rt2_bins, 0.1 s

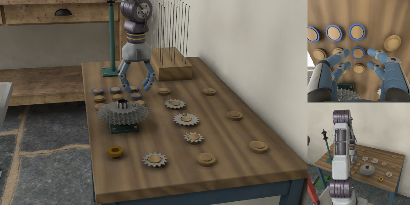R 800 191 48, 0 0 -100, 100 -3 0, 43, tips 19 -29 147, 18 29 147, -18 29 147, -18 -29 147. Base. Camera 598 -937 519, 20 88 -42, 98 -22 1

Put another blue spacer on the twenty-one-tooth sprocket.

0 128 128 122 128 128 128 168 128 128 128 128 128 128 128 128 128 128 128 128 128 128 128
